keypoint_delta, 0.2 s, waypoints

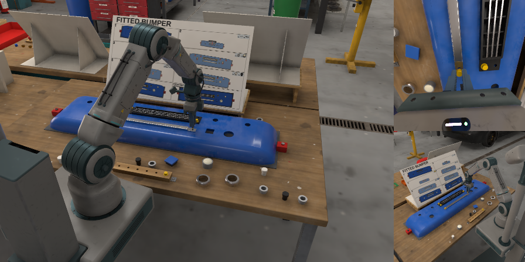R -17 782 1181, 0 100 1, 26 -1 97, 13. Base. Camera 890, 0 57 82, 100 0 0

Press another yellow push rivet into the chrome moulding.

R499505501503499511497500487 B500500500
